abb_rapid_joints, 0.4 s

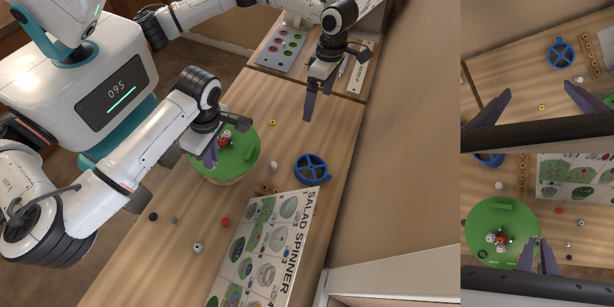R joints 105 11 -85 94 -74 97 -97, 395 10 206, 0 -1 -100, 2 -100 1, 16. L joints 113 47 -107 71 102 -88 15, 578 351 202, 14 -2 -99, -13 -99 0, 128. Torso joints 357. Base. Camera 594 -219 745, -26 44 -86, 87 49 -1
T_ROB_R: MoveAbsJ [105.4,11.3,-85.3,93.9,-74.2,96.9,-97.1], vmax, fine, tool0;
T_ROB_R: g_MoveTo 15.6;
T_ROB_L: MoveAbsJ [113.0,46.6,-106.6,71.1,102.4,-87.9,15.3], vmax, fine, tool0;
T_ROB_L: g_MoveTo 128.0;
Set_torso [357.2];
Set_base [0.0,0.0,0.0];

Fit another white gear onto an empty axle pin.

T_ROB_R: MoveAbsJ [107.1,-4.2,-84.5,77.0,-74.2,97.6,-97.2], vmax, fine, tool0;
T_ROB_R: g_MoveTo 0.0;
Set_base [-0.2,0.0,0.0];
